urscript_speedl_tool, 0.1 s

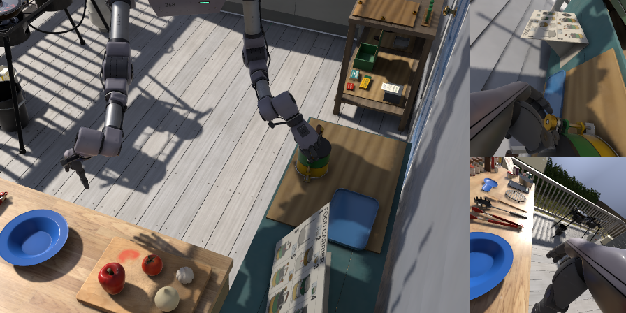R -506 1239 1134, -1 99 -13, -64 9 76, 96, tips 15 -12 123, 26 105 124, 5 106 125, -16 106 122, -40 102 103. L 288 1350 1348, 40 91 9, -34 6 94, 31, tips 15 -25 124, 23 -71 125, 5 -70 125, -12 -42 58, -27 -39 53. Base. Camera 1500, 0 71 70, 100 -1 0

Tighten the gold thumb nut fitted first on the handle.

speedl(in_tool([0.000, 0.000, 0.000, 0.00, 0.00, 0.00]), a=5) # right
rq_move(0) # right
set_thumb([0.000, 0.000, 0.000]) # right
set_index([0.000, 0.000, 0.000]) # right
set_middle([0.000, 0.000, 0.000]) # right
set_ring([0.000, 0.000, 0.000]) # right
set_little([0.000, 0.000, 0.000]) # right
speedl(in_tool([0.000, 0.000, 0.000, -0.11, -0.02, -0.24]), a=5) # left
rq_move(173) # left
set_thumb([-0.001, 0.012, 0.010]) # left
set_index([0.000, 0.000, 0.000]) # left
set_middle([0.000, 0.000, 0.000]) # left
set_ring([0.001, -0.003, 0.017]) # left
set_little([-0.008, -0.004, 0.015]) # left
set_base([0.000, 0.000, 0.00])
